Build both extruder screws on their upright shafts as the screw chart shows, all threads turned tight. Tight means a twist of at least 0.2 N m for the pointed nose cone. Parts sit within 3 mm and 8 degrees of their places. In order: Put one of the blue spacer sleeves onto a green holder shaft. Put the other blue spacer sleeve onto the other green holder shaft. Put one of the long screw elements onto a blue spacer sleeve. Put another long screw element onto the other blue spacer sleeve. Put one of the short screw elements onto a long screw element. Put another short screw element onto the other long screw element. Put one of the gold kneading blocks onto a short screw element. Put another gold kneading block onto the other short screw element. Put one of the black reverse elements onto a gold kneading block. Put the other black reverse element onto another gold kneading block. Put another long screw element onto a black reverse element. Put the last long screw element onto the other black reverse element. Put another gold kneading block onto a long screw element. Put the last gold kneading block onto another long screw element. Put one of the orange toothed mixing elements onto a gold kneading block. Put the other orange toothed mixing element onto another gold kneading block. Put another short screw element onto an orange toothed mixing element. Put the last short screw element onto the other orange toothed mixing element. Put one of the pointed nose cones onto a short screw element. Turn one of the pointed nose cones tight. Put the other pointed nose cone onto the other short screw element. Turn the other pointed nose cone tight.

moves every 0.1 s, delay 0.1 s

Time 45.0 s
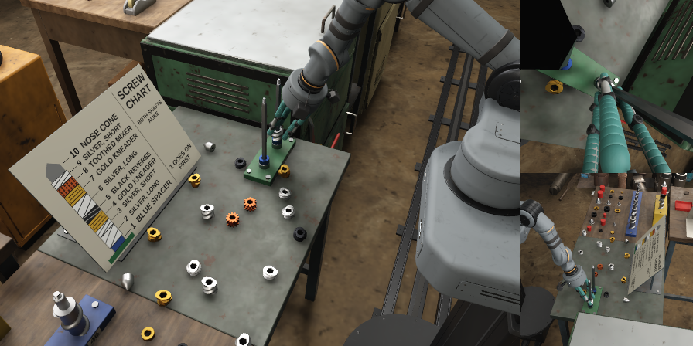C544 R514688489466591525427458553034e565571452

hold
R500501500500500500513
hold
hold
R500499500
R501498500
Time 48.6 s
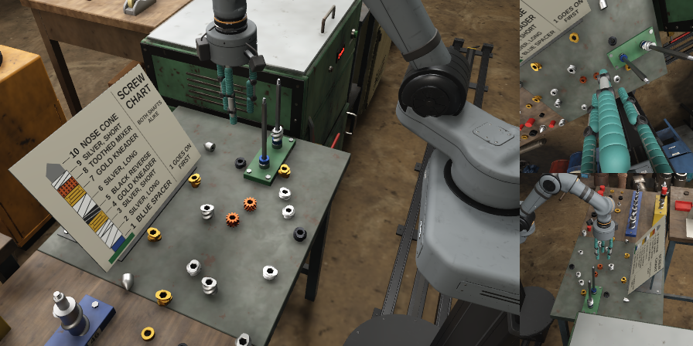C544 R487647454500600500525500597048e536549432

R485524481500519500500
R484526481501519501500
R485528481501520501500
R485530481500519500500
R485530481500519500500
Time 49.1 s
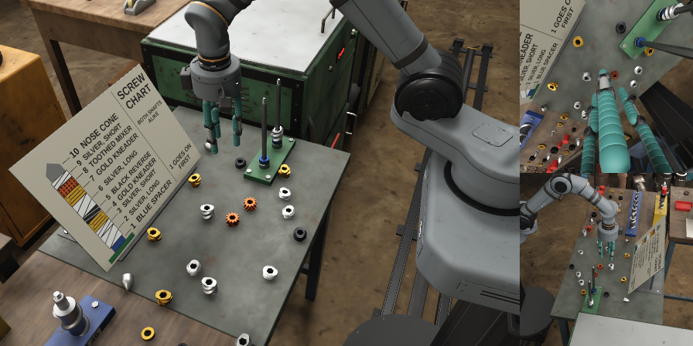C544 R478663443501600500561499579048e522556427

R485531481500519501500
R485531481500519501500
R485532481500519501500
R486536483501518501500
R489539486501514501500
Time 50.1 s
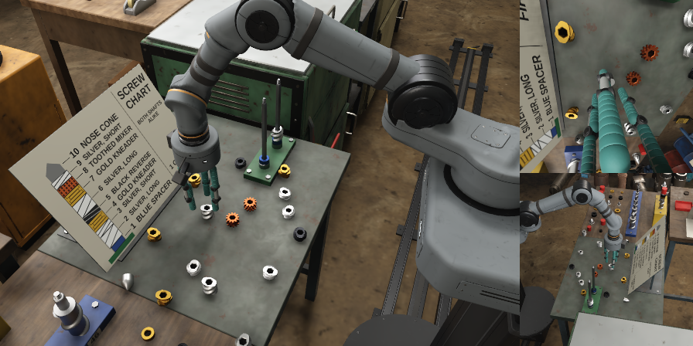C544 R467693429500600500590500543048e505575420

hold
R500506500
R500513500
R501516501
R501515501
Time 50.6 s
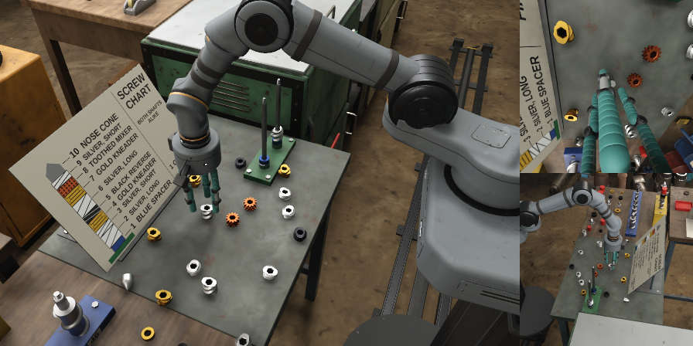C544 R467697429500600500590500543048e504578421

hold
R500502500
R500500500
hold
R500500500500500500481
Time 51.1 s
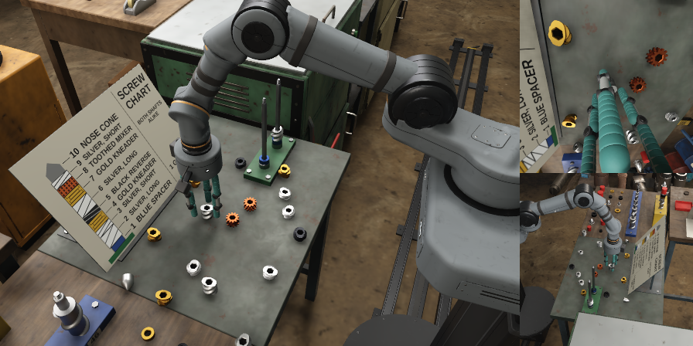C544 R468700429500600500590500543048e503580421

hold
hold
hold
hold
hold
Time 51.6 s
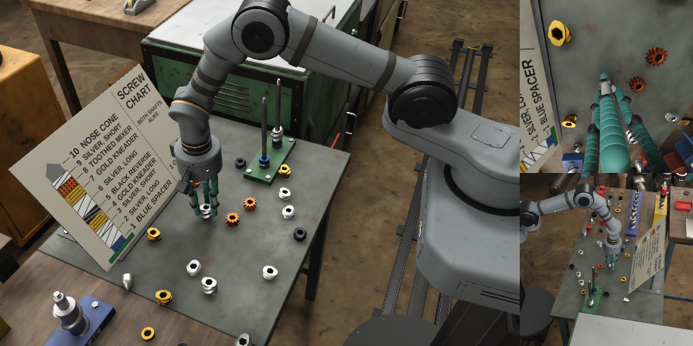C544 R468700429500600500590500543031e503580421

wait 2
R500490500
R500478501
R504465504
R509457509
R515455517499499499500
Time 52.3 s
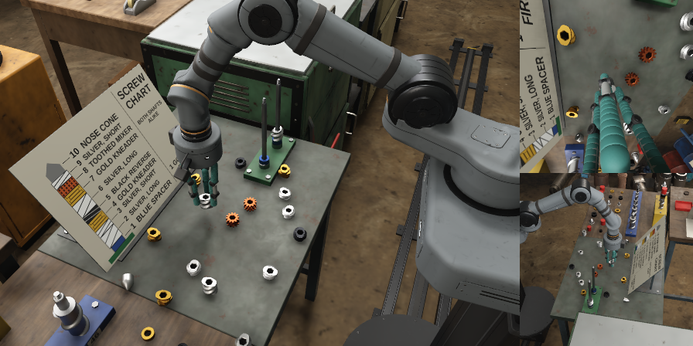C544 R469689430499600500590500543031e506573421

R521458523499498499500
R525460528
R526461528500498499500
R526462528500498499500
R526462529500498499500
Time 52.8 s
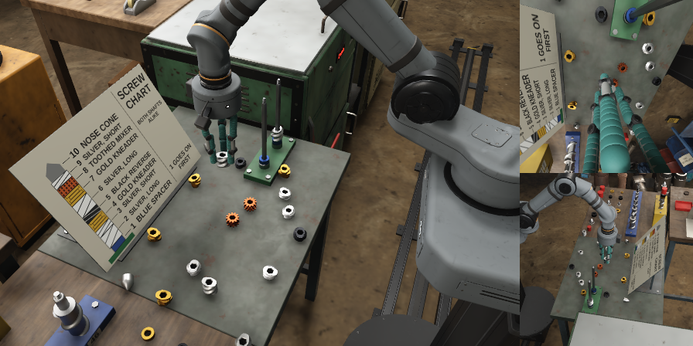C544 R481666443499600500589501546031e522556427

R526462529
R526462529500499499500
R526462529500498499500
R526462529500498499500
R525463528
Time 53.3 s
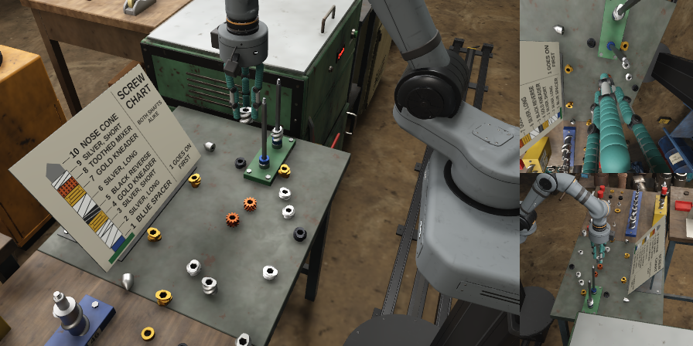C544 R496644460500600500587500549031e542544433

R523468526500498499500
R517486519
R509504511
R503508505
hold
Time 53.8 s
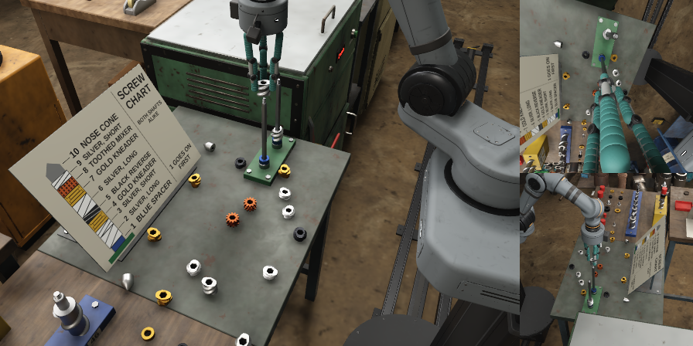C544 R504638469500600500586500550031e548543437

R501500499500500500500
hold
R500501500
R499505500
R500510500
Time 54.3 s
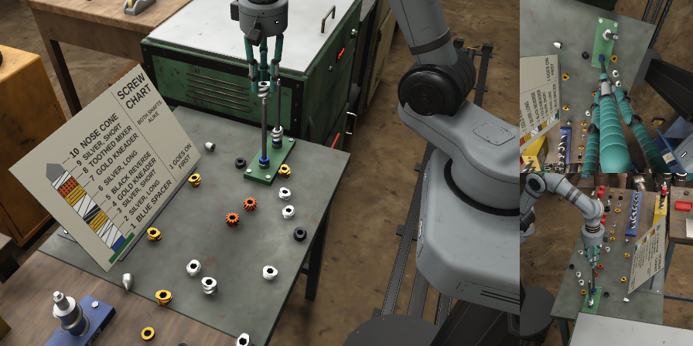C544 R504638469500600500586500550031e548543437

R500513500500499500500
R500513500
R500513500
R500514500
R500518500
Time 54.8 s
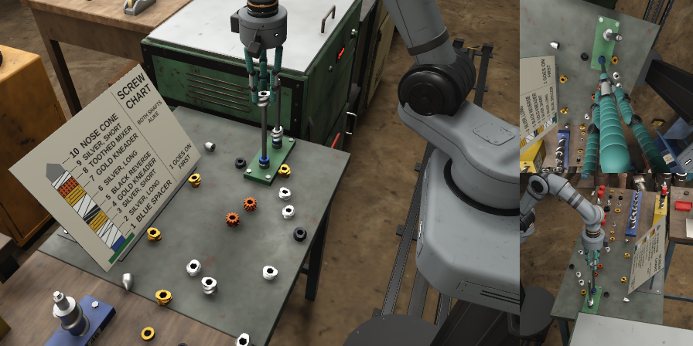C544 R504646469501600500586500551031e545545438

R500522500
R500523500
R500520500
R500514499503500495500
R499508499506500490500
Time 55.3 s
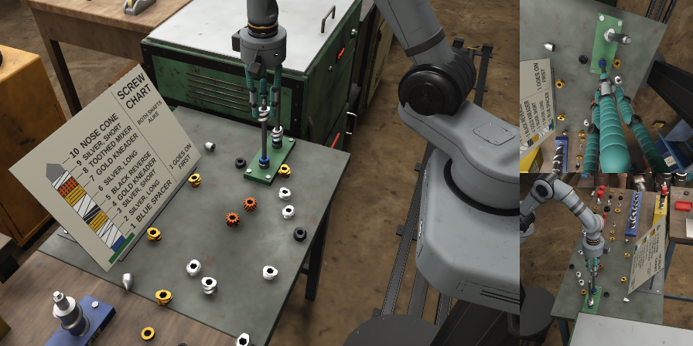C544 R504657469503600501586497551031e540549440

R498504499509500486500
R498504499510500484500
R498505499510500484500
R498506499510499484500
R499506499509499485500
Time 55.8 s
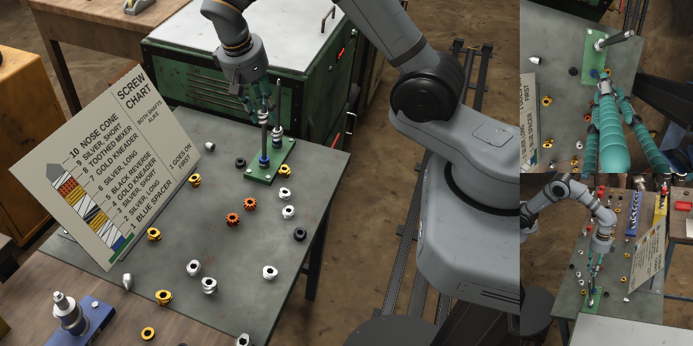C544 R503658468530594518581465547034e524556433

R499507500507500488500
R500510500502500495500
R500514500498500501500
R501518500
R501523500499500501500
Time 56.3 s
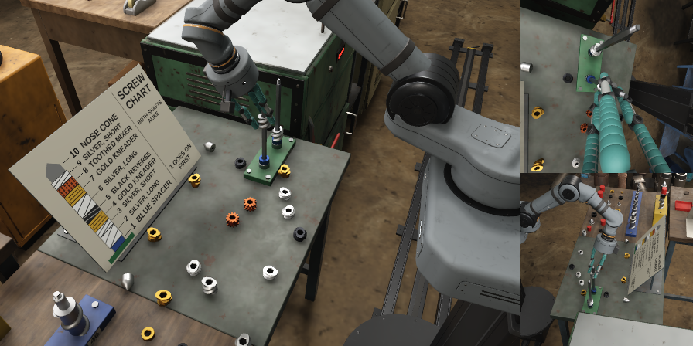C544 R503663468537590522578457546035e518561432

R501532500
R501539500
R501540500
R501537500
R501527500
